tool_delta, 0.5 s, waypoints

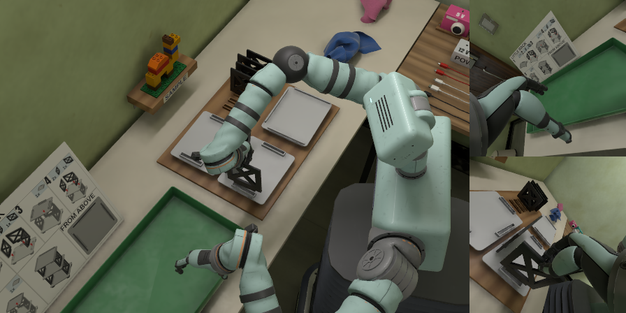R 36 1312 902, 13 99 3, 52 -10 85, 2, tips 12 32 104, 17 47 105, 4 48 105. L -59 1234 550, 0 100 0, 98 0 -21, 81, tips 13 10 103, 18 -89 104, 3 -90 105. Base. Camera 1478, 1 82 58, 100 -1 0

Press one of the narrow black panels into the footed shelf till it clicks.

R501500504500500500498t502514495i500491496m500496498 L500500500 B500500500
